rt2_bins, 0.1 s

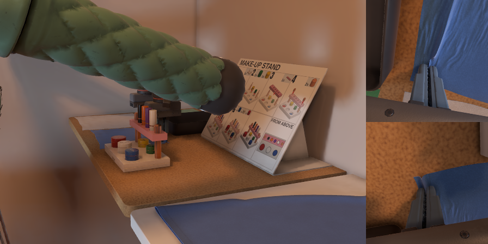R 646 366 13, 0 1 -100, -100 -2 0, 2. L 652 562 13, 0 0 -100, -100 -3 0, 2. Base. Camera 203 -849 354, 38 90 -22, 92 -39 0

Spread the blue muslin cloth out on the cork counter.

0 127 128 136 128 128 128 251 127 128 136 128 128 128 249 128 128 128
